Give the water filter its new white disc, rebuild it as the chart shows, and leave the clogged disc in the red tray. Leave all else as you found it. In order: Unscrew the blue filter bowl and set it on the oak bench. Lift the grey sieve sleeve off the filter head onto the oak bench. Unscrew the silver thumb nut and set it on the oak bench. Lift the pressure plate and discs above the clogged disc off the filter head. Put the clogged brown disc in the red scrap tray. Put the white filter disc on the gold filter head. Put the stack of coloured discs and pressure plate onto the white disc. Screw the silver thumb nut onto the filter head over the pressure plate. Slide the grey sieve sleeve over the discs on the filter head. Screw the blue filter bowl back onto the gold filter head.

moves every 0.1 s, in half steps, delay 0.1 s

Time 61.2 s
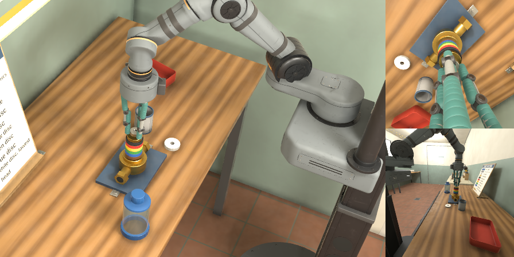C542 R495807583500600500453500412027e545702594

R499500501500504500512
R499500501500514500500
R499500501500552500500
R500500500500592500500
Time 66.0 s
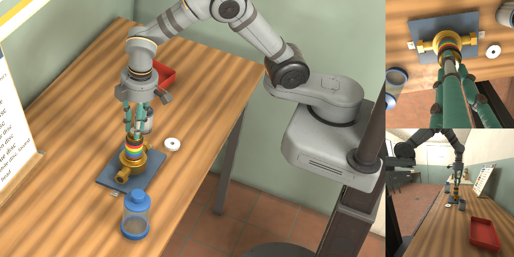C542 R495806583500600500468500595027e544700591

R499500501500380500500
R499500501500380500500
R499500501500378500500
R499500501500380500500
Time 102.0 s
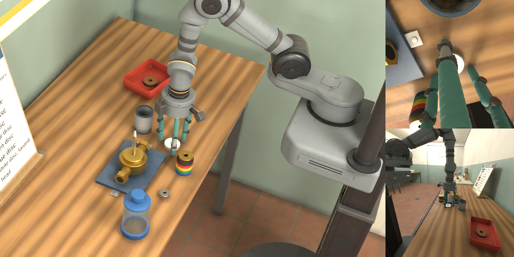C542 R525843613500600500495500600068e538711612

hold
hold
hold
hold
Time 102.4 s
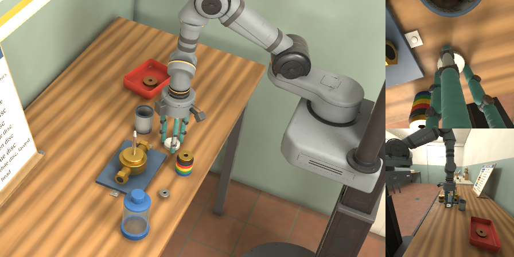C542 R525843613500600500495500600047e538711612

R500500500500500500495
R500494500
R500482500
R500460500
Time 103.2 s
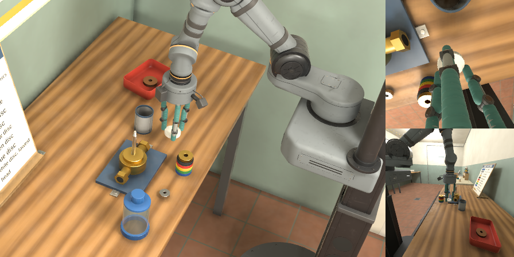C542 R524827612500600499494500600046e546701611

R469410469
R460418461
R449428452
R443440443
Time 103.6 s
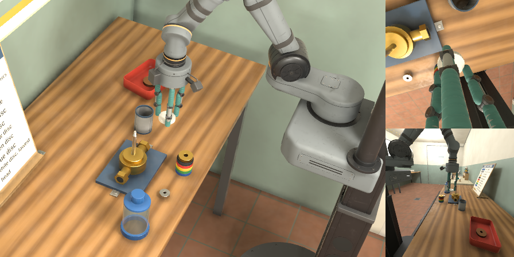C542 R517808605500600499495501600046e556691606

R436454437
R431472433
R430488431
R440506441
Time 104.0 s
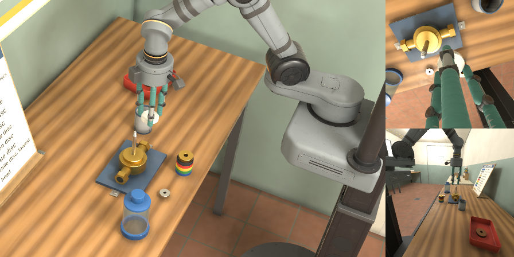C542 R503799591501600500495500600046e553693597

R458520460
R478520477500500503500
R491510492
hold
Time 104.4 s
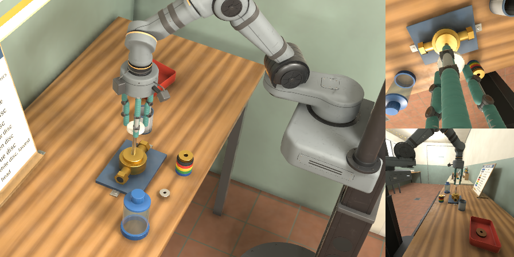C542 R495802583500600500495500600046e546698591

hold
R500512500
R501526499
R501534499
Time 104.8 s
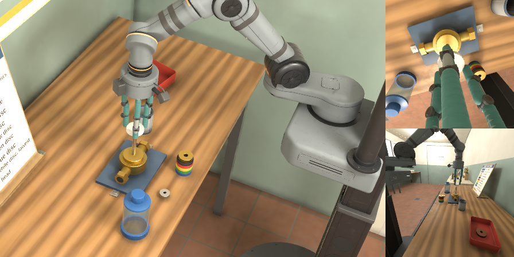C542 R495804583500600500495500600046e545699591

R500536500
R500548500
R500562500
R500568500
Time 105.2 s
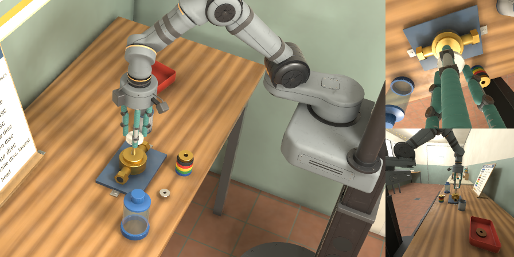C542 R495816583500600500495500600046e540704590

R500564500
R500546500
R500528500
R500512500
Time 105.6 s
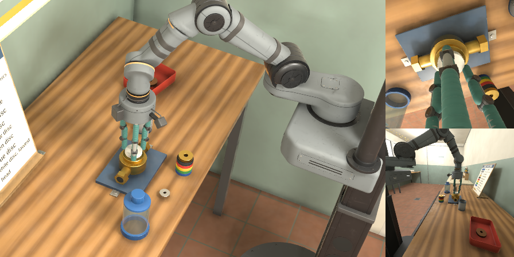C542 R495826583500600500495500600046e536709589

hold
hold
R500502500500500500515
hold
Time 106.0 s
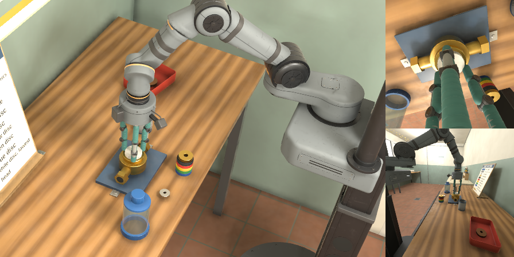C542 R495826583500600500495500600046e536710589

R500500500
hold
hold
hold
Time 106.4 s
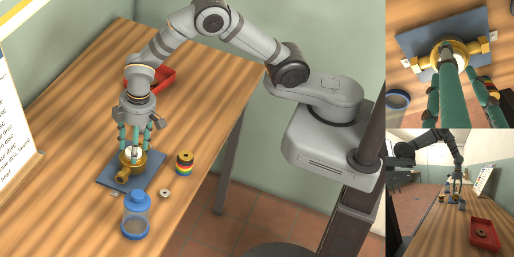C542 R495826583500600500495500600062e536710589

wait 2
R500478500500502500507
R500454500500504500500
R500432500500504500500
R501420499500504500500
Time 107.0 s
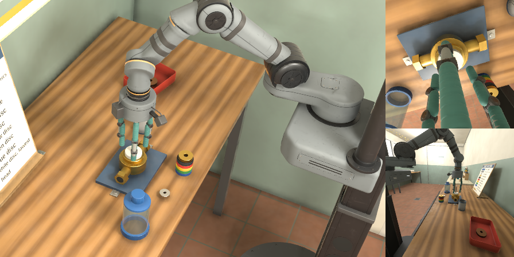C542 R495820583500600500496500600069e540705590

R500416500500504500500
R503422500501504499500
R520440502500506497500
R541460505
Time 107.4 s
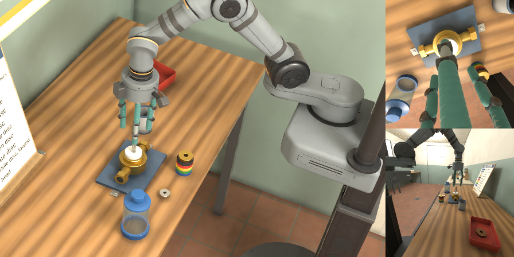C542 R496804583499600500499500600068e545699590

R568478508500504500500
R587492508500504500500
R595508508501506499500
R592524508
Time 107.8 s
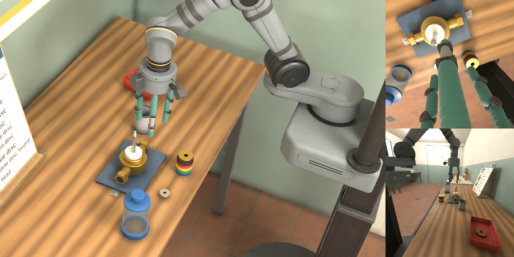C542 R509799584499600499502501600068e557690592

R585540507500504497500
R577552507500504497500
R563566505499506499500
R544572502499506499500
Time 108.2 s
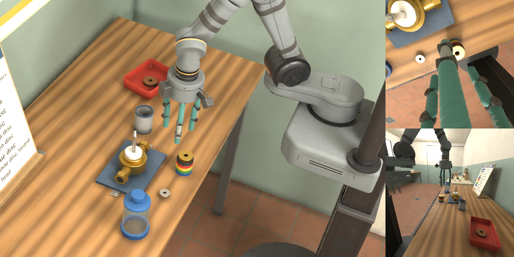C542 R529808586499600500506500600068e563687593

R524564503
R510546501501504499500
R504524501
hold
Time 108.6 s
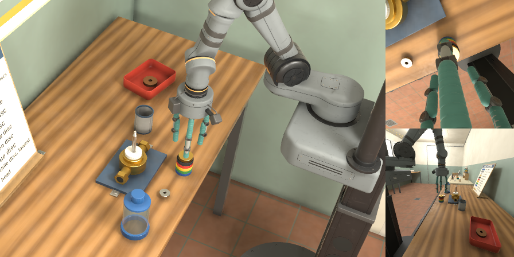C542 R534821586500600500510500600068e555692591

R500500500
hold
R499506499
R499530501
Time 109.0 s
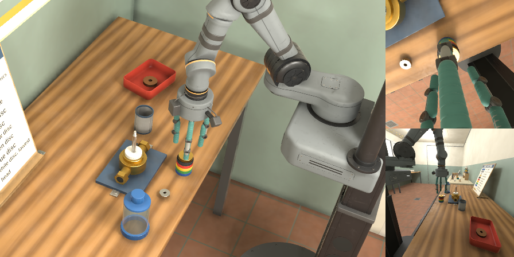C542 R534821586500600500510500599068e555692591

R499558504
R497576503e445562499
R497580500
R501568501499500501500
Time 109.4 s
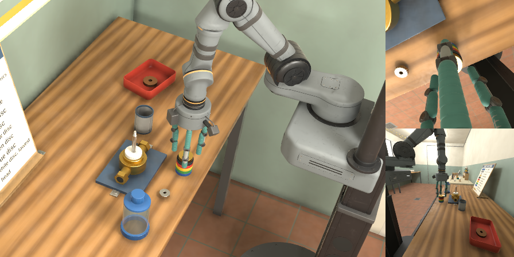C542 R534832587500600500510500599068e546700590

R501548499
R501526499
R500508500e529512516
Re535504515
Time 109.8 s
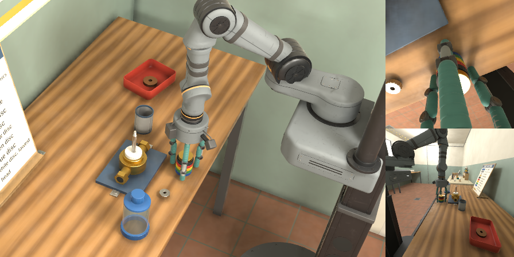C542 R534843587500600500510500599068e538710588

Re535504515
hold
hold
R500500500500500500473
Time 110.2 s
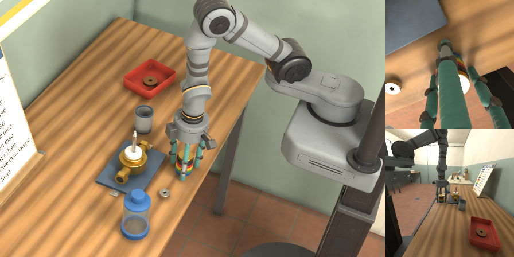C542 R534843587500600500510500599068e538710588

hold
hold
hold
hold
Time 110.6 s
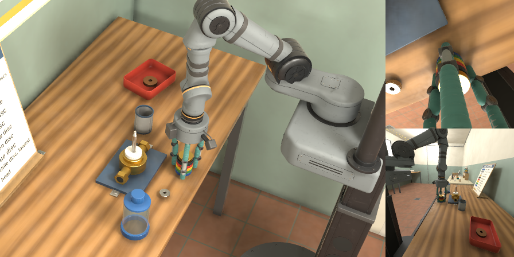C542 R534843587500600500510500599053e539710588

hold
hold
hold
R500498500500500500494
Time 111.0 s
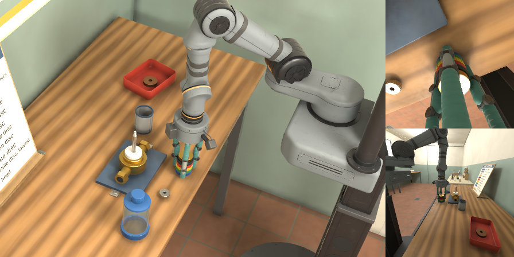C542 R534843587500600500510500599047e539710588

R500488500
R500474500
R499454501500496500500
R497438500500492500500
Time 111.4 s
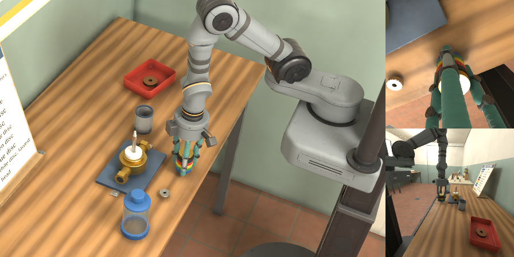C542 R534839587500600500510500600046e540708588

R493428499500490500500
R487424496499490499500
R480426498500490497500
R474428498501490499500
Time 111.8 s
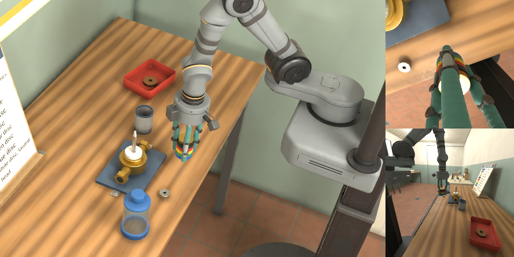C542 R532823586500600499502501600046e551696591

R467432497500490500500
R460436496500490500500
R452442497500490500500
R446450494500490500500
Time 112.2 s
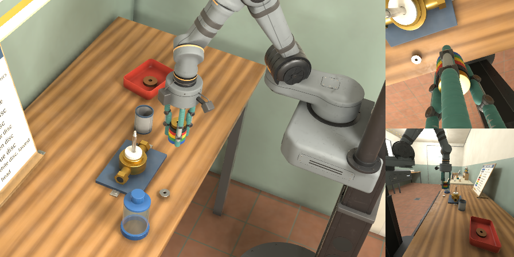C542 R524809586500600499495501600046e560689594

R437456492501490501500
R433464493501490501500
R430476494500490500500
R427486494500492500500
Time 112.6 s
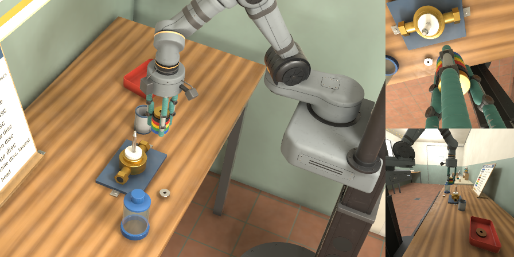C542 R511800585500600500487500599046e558690594

R433498493500492503500
R443506494500490503500
R460514496
R476518497
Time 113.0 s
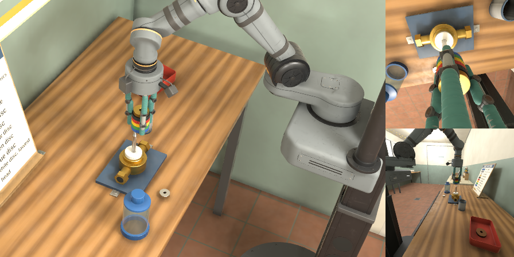C542 R497800584501600500480500598046e548696592

R489514498
hold
hold
hold
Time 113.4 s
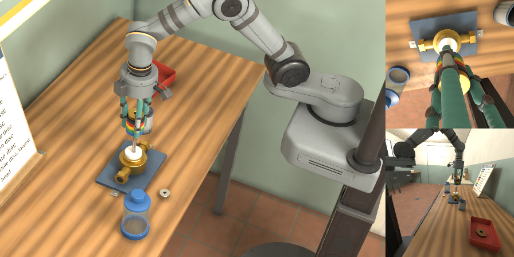C542 R495803583500600500480500598046e545699591

hold
R501500501
R503504503
R501514501
R501522499
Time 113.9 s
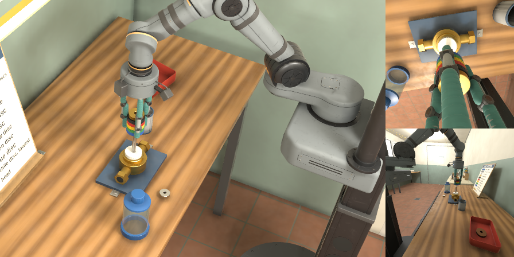C542 R496803584500600500480500598046e545699591

R500528500
R500532500
R500542500
R500552500
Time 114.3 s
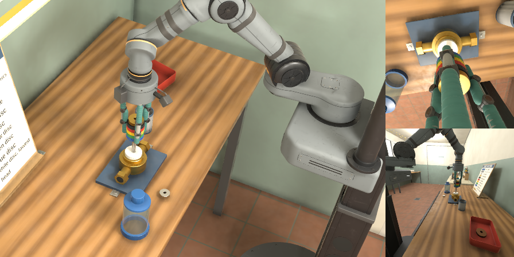C542 R495810583500600500480500598046e542703591

R500556500
R500550500
R501534499
R501520499
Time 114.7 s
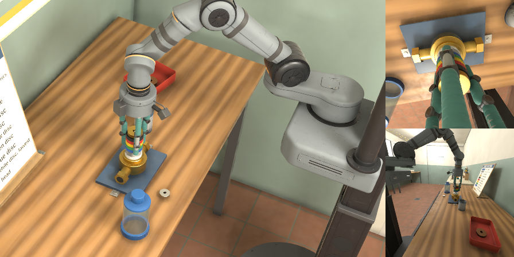C542 R495821583500600500480500598046e538707590

hold
R500502500
hold
hold
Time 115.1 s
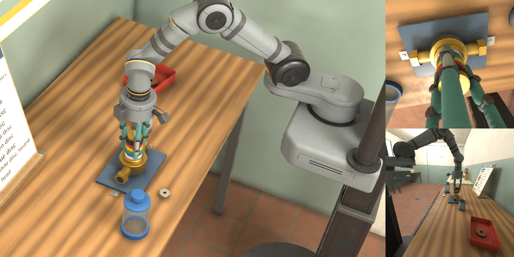C542 R496824583500600500480500598046e537709590

R500500500500500500515
hold
R500498500
hold
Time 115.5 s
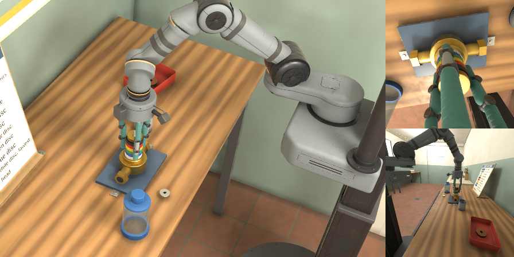C542 R496824583500600500480500598055e537709590

hold
hold
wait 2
R500466500500484500500
R500430500500468500500
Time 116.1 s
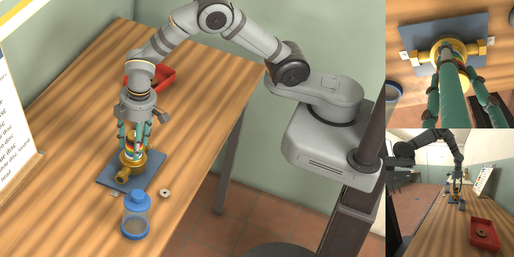C542 R495821583500600500476500597061e538707590

R501404501500462500500
R506400497500462500500
R516424485500462500500
R532456467501464499500
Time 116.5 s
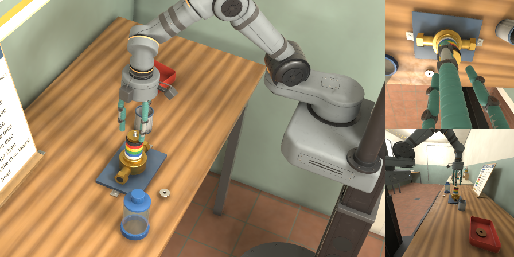C542 R497802582499600499450500586061e547697591

R553488448501464499500
R566512433500462497500
R568536434500462497500
R561554442500462500500
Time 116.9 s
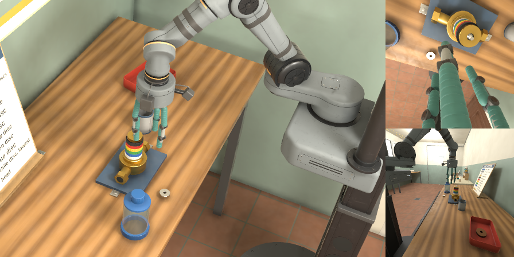C542 R508802571500600500430500572061e553694587

R551572452500464500500
R541584461499464499500
R528592472499464499500
R519592482499464499500
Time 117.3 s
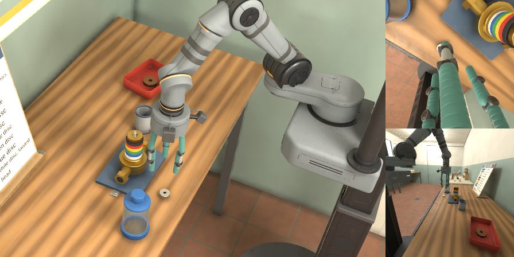C542 R518818561500600500413500550061e552697578

R511576491500462500500
R506554497499464501500
R500526500499478501500
hold
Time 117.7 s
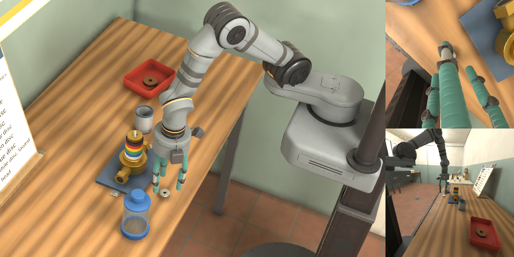C542 R520833559500600500403500526061e545707572

R500500500
R500500500
R500504500500498500487
R500522500500488500500
R501540499500474500500
